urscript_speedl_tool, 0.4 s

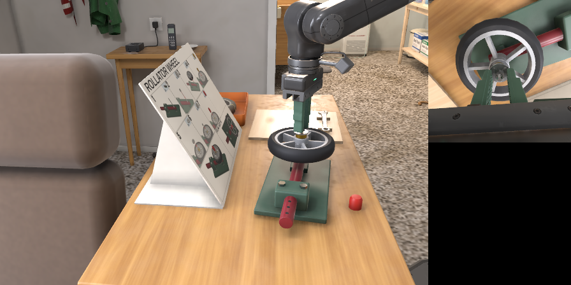R 183 330 826, 0 100 1, -55 1 -84, 21. Camera 457, -1 41 91, 100 4 0

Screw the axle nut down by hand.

speedl(in_tool([0.001, 0.001, 0.002, -0.02, 0.01, -0.01]), a=5)
rq_move(255)
